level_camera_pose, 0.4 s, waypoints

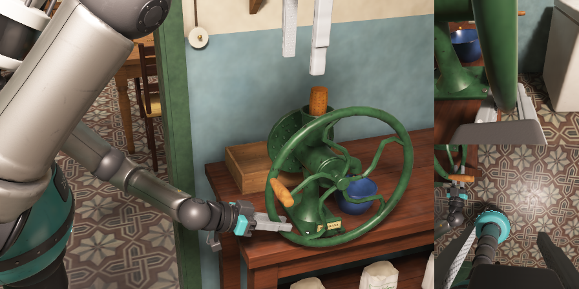R 110 160 560, 0 100 0, 25 0 -97, 80. L 137 633 797, 90 35 27, 30 -3 -95, 20. Camera 743, -2 46 89, 100 3 0
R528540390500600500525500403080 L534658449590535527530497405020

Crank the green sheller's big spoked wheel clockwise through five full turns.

R527540390500600500525500403080 L529633448585545528530501405000
